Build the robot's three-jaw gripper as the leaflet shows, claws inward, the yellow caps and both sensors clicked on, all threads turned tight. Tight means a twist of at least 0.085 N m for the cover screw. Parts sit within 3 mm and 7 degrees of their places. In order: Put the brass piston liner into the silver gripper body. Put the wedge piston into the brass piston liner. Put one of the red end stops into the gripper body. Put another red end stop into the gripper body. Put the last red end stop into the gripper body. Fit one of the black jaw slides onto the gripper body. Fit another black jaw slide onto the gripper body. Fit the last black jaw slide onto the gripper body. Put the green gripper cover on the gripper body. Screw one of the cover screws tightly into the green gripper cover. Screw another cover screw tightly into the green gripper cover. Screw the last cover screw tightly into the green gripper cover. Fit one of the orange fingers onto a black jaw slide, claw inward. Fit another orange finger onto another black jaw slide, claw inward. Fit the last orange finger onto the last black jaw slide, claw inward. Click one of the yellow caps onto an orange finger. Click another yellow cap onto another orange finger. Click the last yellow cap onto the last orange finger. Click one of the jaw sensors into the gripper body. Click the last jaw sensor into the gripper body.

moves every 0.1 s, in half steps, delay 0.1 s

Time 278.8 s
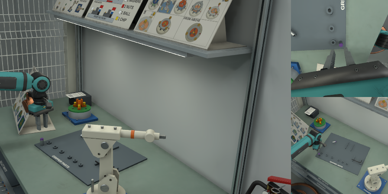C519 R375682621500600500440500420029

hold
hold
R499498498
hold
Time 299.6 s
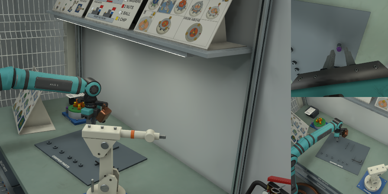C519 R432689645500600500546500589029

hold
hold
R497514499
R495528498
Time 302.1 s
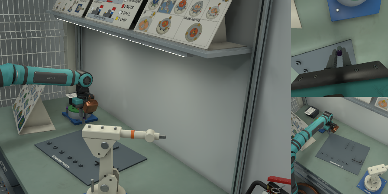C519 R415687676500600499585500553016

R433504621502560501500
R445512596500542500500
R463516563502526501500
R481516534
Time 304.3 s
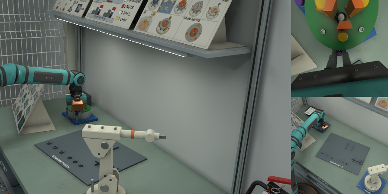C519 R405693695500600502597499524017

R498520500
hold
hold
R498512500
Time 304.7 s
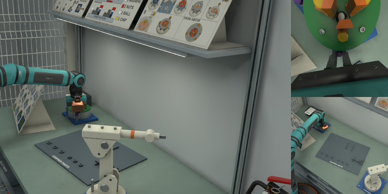C519 R405694695500600502597500524016

hold
hold
R498502500
R498494500
hold
R498492500
hold
hold
R498492500500500500534
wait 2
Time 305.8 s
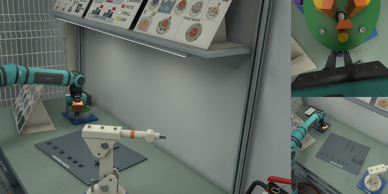C519 R405694695500600502597500524044

hold
hold
hold
R498482500
R498454500
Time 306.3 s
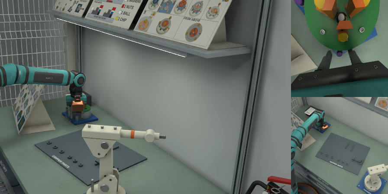C519 R405693695499600502597500524050

R498416500498500500500
R499382498
R499360498
R499352498498500500500
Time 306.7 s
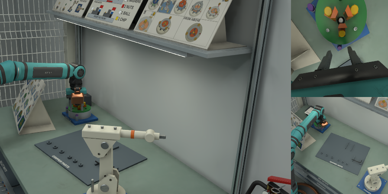C519 R405677695500600501597500524050

R499360498
R498380500498500500500
R498412500498500500500
R498448500
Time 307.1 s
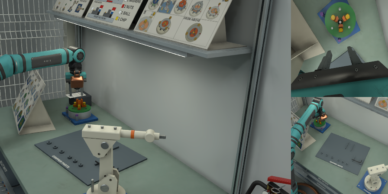C519 R405656695500600501597500524050

hold
hold
hold
hold
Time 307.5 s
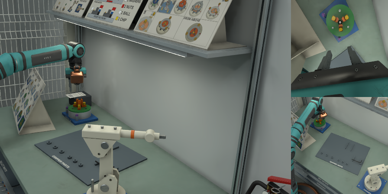C519 R405654695500600500597500524050

hold
hold
hold
hold
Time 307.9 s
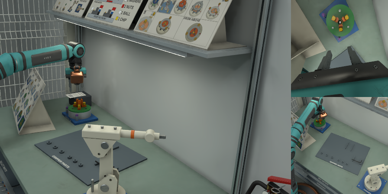C519 R405654695500600500597500524050

hold
hold
hold
hold
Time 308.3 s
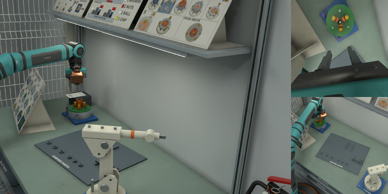C519 R405654695500600500597500524050

done
